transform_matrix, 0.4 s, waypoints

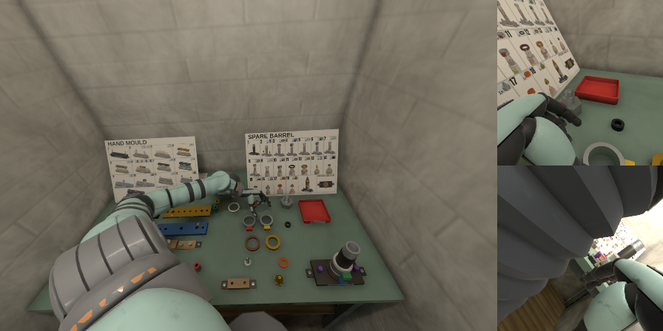R 154 -174 13, 24 27 -93, 51 78 36, 81, tips 13 -10 103, 18 89 104, 3 90 105. L 413 344 61, -9 -70 -71, -99 12 0, 42, tips 13 -2 105, 13 -77 105, 5 -36 62. Base. Head 45 36. Camera 89 63 638, 53 57 -63, 70 -71 -5
right matrix: -0.826 0.509 0.242 0.154 0.561 0.782 0.272 -0.174 -0.051 0.360 -0.931 0.013; gripper: 0.081; thumb: 0.013 -0.010 0.103; index: 0.018 0.089 0.104; middle: 0.003 0.090 0.105
left matrix: -0.085 -0.992 -0.090 0.413 -0.700 0.123 -0.703 0.344 0.709 0.003 -0.705 0.061; gripper: 0.042; thumb: 0.013 -0.002 0.105; index: 0.013 -0.077 0.105; middle: 0.005 -0.036 0.062
base: 0.000 0.000 0.000
head: 0.784 0.628

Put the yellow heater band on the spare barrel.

right matrix: -0.826 0.509 0.241 0.154 0.562 0.781 0.273 -0.175 -0.049 0.361 -0.931 0.013
left matrix: -0.063 -0.996 -0.065 0.410 -0.702 0.090 -0.707 0.355 0.710 0.001 -0.705 0.050
head: 0.782 0.628
